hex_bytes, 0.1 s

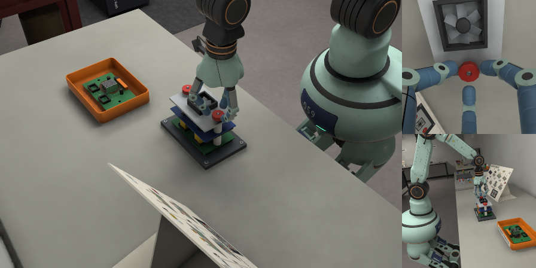R 35 606 688, -1 100 0, 100 1 2, 32, tips 0 -24 146, 21 12 146, -21 12 146. Base. Camera 732, 0 70 71, 100 0 0

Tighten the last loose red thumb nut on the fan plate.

7FE8028268028096FBC6A800800800800800800800800800800800800
